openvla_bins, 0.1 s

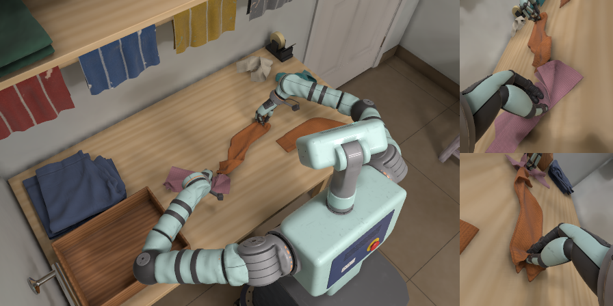R 136 -126 1571, -2 55 83, -94 26 -19, 0, tips 12 32 105, 18 42 105, 3 42 105. L -81 122 1410, -1 54 84, -14 83 -54, 10, tips 13 -28 105, 18 -51 106, 4 -51 105. Base. Camera 2052, 2 -56 -83

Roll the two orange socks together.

129 127 129 127 129 128 0 128 128 128 128 128 128 128 128 128 128 128 128 128 128 128 36 128 128 128 128 128 128 128 128 128 128 128 128
